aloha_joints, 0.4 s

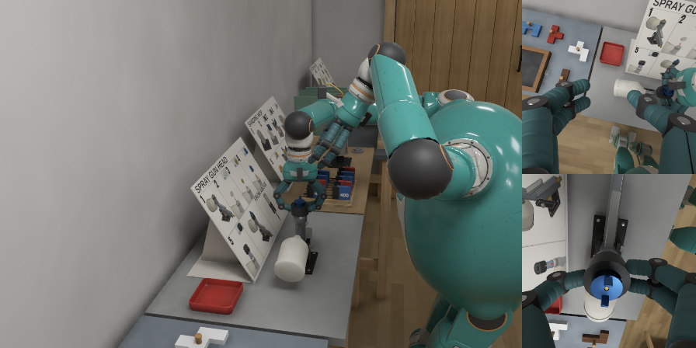R joints 104 12 -67 78 90 -97 -110, 393 138 162, 0 0 -100, -95 -30 0, 39, tips 0 -31 131, 12 25 130, -12 25 130. L joints 83 104 -13 139 -69 105 -11, 299 312 387, 55 15 -82, 27 -96 1, 43, tips 0 31 145, 12 -30 147, -12 -30 147. Torso joints 475. Base. Camera 51 1270 739, 34 -86 -37, -94 -35 -5
[1.456, 1.822, -0.232, 2.428, -1.196, 1.840, -0.187, 0.34, 0.000, 0.031, 0.145, 0.012, -0.030, 0.147, -0.012, -0.030, 0.147, 1.818, 0.207, -1.164, 1.361, 1.577, -1.685, -1.919, 0.31, 0.000, -0.031, 0.131, 0.012, 0.025, 0.130, -0.012, 0.025, 0.130, 0.475, 0.000, 0.000, 0.000]

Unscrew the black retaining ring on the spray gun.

[1.456, 1.824, -0.231, 2.427, -1.196, 1.839, -0.188, 0.35, 0.000, 0.031, 0.145, 0.012, -0.030, 0.146, -0.012, -0.030, 0.146, 1.819, 0.213, -1.166, 1.369, 1.571, -1.679, -2.766, 0.19, 0.000, -0.009, 0.120, 0.012, 0.008, 0.123, -0.012, 0.007, 0.122, 0.474, 0.000, 0.000, 0.000]
